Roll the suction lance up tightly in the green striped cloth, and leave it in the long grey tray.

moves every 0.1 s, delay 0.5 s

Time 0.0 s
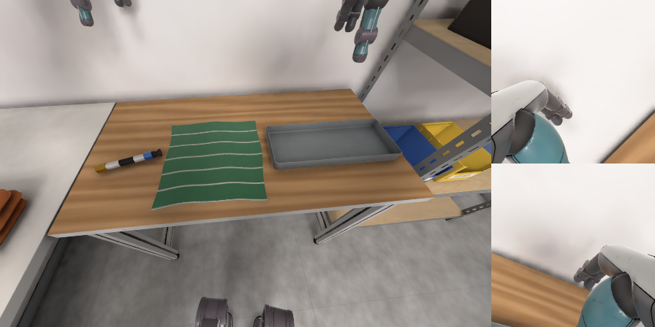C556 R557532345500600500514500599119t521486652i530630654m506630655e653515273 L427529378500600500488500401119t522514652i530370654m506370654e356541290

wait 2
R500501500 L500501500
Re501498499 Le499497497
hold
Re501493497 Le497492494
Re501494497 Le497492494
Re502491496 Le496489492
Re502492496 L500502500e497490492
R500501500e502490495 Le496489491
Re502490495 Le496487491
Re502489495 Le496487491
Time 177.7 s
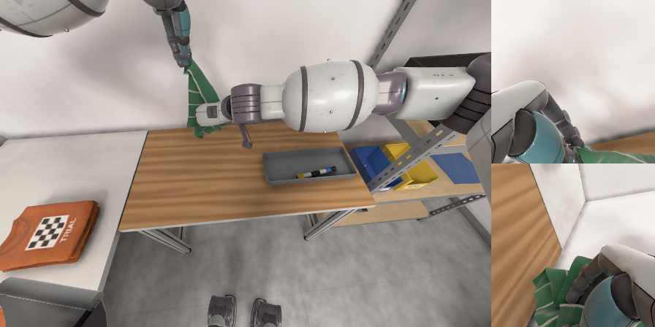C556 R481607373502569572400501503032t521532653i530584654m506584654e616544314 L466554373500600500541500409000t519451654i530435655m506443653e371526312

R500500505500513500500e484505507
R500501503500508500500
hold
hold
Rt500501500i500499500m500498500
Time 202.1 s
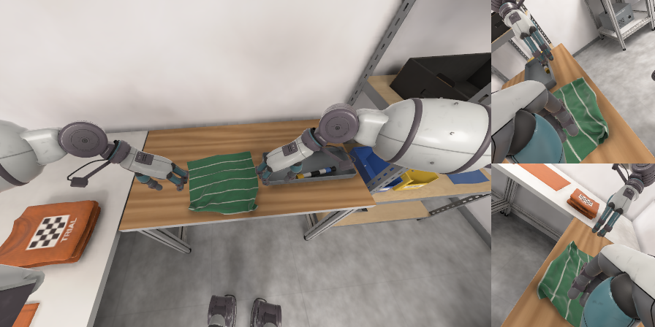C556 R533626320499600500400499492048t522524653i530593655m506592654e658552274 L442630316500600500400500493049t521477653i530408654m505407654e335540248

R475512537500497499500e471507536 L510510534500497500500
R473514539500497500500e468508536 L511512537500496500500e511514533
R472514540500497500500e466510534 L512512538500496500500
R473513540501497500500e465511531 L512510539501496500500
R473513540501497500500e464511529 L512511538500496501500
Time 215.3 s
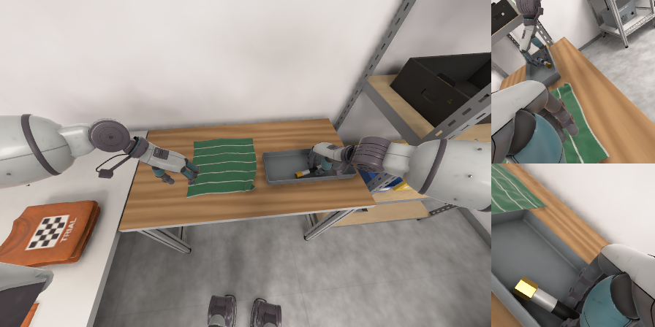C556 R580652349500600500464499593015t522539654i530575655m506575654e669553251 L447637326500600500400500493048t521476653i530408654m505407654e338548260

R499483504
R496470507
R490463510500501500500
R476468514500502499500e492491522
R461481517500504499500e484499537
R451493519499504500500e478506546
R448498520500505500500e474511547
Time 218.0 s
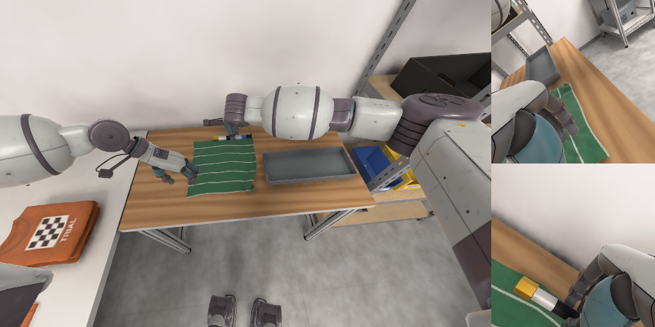C556 R491640383501600499492501600014t522540653i530575654m506575654e602565318 L447636326500600500400500493048t521476653i530408654m505407654e339548260

hold
hold
hold
R501505499
R501509499
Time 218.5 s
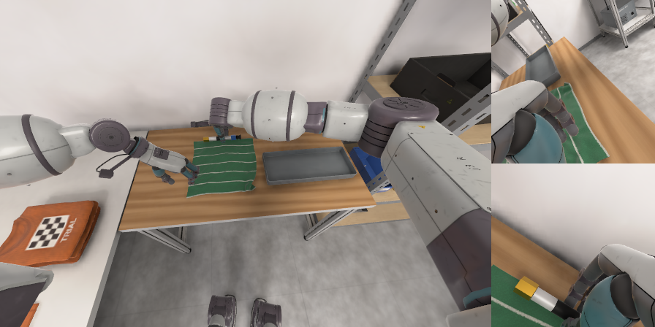C556 R481645388501600500492500600014t522540653i530575654m506575654e590569321 L447637326500600500400500493048t521476653i530408654m505407654e339548260

R502513498500501500500
R502512499
R501512499
R501509500t500508498i499494498
R500506500t500503499i500498499m500499499
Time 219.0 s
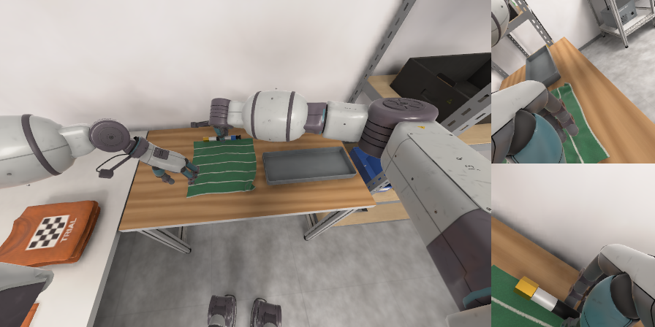C556 R481646388500600500492500600014t522540653i530575654m506575654e590569320 L447637326500600500400500493048t521476653i530408654m505407654e339548260

Rt500499500i500501500m500501500
hold
Ri500501500m500501500
Rt500499500i500501500m500501500
Rt500497500i500503500m500503500
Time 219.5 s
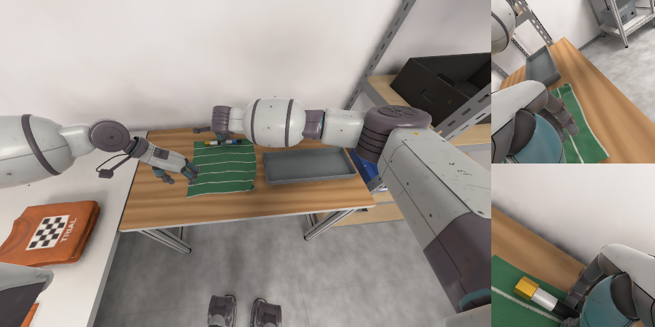C556 R481652387500600500493500600014t522540653i530575654m506575654e590573319 L447637326500600500400500493048t521476653i530408654m505407654e338548260

Rt500493500i500507500m500507500
Rt500492500i500509500m500509500
hold
hold
hold
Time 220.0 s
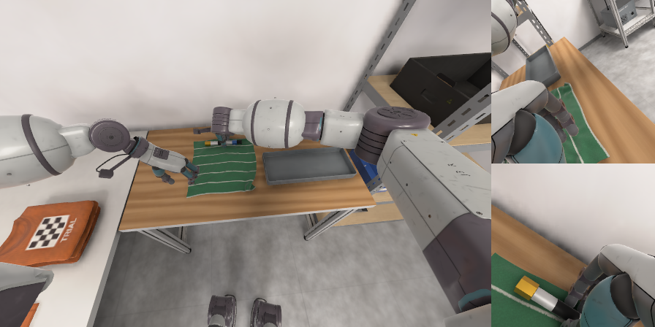C556 R481653387500600500493500600018t522538653i530577655m506576654e590574319 L447637326500600500400500493048t521476653i530408654m505407654e338548260

hold
hold
R500492500e501492503 L502501500
R500483499500499500500t500499500i500501500m500501500 L503502500
R503473493500494500500t500495500i500505500m500505500 L505503500
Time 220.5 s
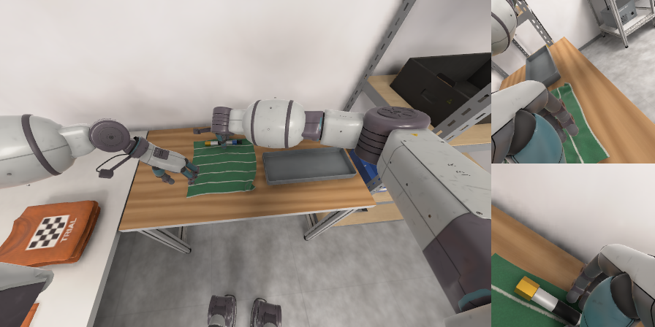C556 R481653387500600500493500600036t521530653i530586655m505586654e590574319 L447637326500600500400500493048t521476653i530408654m505407654e338548260

R507471483500487500500t500494500i500506500m500506500 L507503500
R513479472500478500500e538480492 L510504500
R517492462499471500500e544482487 L512506500
R520500458499468500500e546484483 L513508500
R520501457499467501500e544484482 L514508501
R519502457499466501500e540481483 L513509501
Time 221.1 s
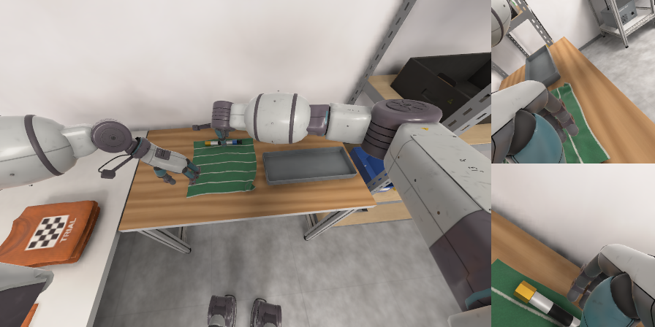C556 R482645385500600500488500599041t521527653i530589655m505589654e592570320 L449637326500600500400500493048t521476653i530408654m505407654e339548261

R518502457499466500500e533477486 L512510500
R518501458499467500500e528472488 L509510500
R519501457498467501500 L507511500
R519502458498467501500 L505511500
R518501459498468500500 L504511500
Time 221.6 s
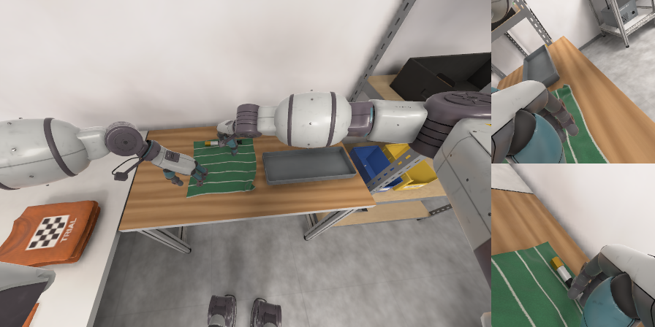C556 R490642366501600501441499580048t521524653i530592655m505592654e612561313 L455641326500600500400500493048t521476653i530408654m505407654e341552266

R517502460498469500500 L502511500
R516504461498470500500 L501511500
R513512469499476500500 L500510500
R510519479499483500500 L500508500
R505522489498491500500 L500506500
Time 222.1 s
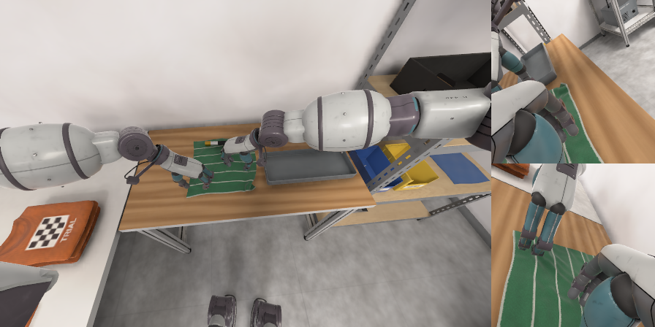C556 R500642345500600502406499534048t521524653i530592655m505592654e626548307 L459646326500600500400500493048t521476653i530408654m505407654e343556270

R502520496498496499500 L500504501
R500513499 L500503501
hold
hold
hold
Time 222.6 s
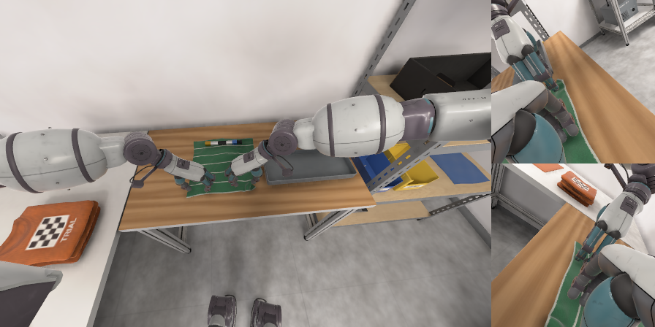C556 R506648329500600501400500494048t521524653i530592655m505592654e631545304 L459651326500600500400500493048t521476653i530408654m505407654e344558271

R500501500
R500503500500500501500 L500502500
R500504500 L500504500500500499500
R500504500 L500504500
R500503500 L500503500
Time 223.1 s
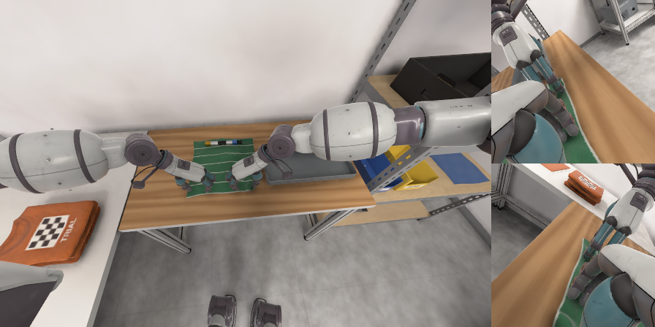C556 R507652328500600500400500492048t521524653i530592655m505592654e630549305 L460652326500600500400500493048t521476653i530408654m505407654e344559272

R500503500
Lt501499500
hold
hold
L500503500500500500500
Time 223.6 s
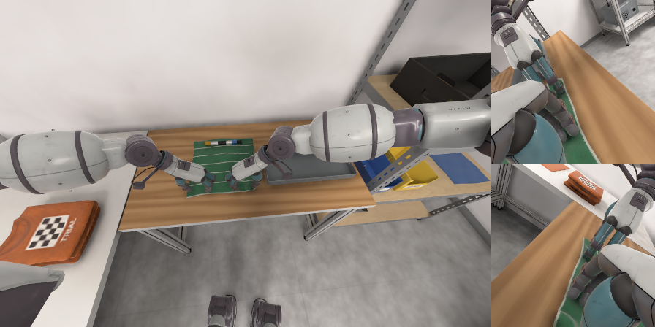C556 R506653329500600500400500492048t521524653i530592655m505592654e630550304 L460653326501600500400501493048t521477653i530408654m505407654e344559272

R500503500500500499500i499500500 L500503500500500501500
Rt500504500i500497500m500497500 Lt501497500i500502500m500503500
R498504501t500506500i500495500m500495500 L501504500t500495500i500504500m500505500
R498504501m500495500 L502504500
R497504500t500505500i500495500m500495500 L503504500t500496500i500504500m500505500
R497503500i500495500m500495500 L503504500t500496500i500504500m500505500
R497504500t501504500i500495500m500495500 L503503500t500495500i500504500m500505500
